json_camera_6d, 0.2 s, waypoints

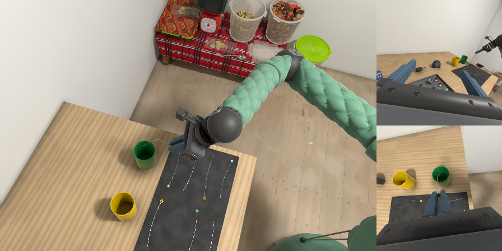R -42 60 926, -64 30 71, 15 -86 49, 9. L -86 612 564, -56 -70 45, 83 -46 31, 110. Camera 1818, 4 -49 -87
{"right": {"position": [-0.042, 0.060, 0.926], "rotation": [-0.756, -0.424, -0.499, 0.155, -0.856, 0.493], "gripper": 0.009}, "left": {"position": [-0.086, 0.612, 0.564], "rotation": [0.014, -0.545, -0.838, 0.830, -0.462, 0.314], "gripper": 0.110}}

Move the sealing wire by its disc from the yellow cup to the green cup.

{"right": {"position": [-0.046, 0.066, 0.938], "rotation": [-0.762, -0.421, -0.492, 0.155, -0.856, 0.493], "gripper": 0.007}, "left": {"position": [-0.086, 0.613, 0.564], "rotation": [0.015, -0.545, -0.838, 0.829, -0.461, 0.316], "gripper": 0.110}}
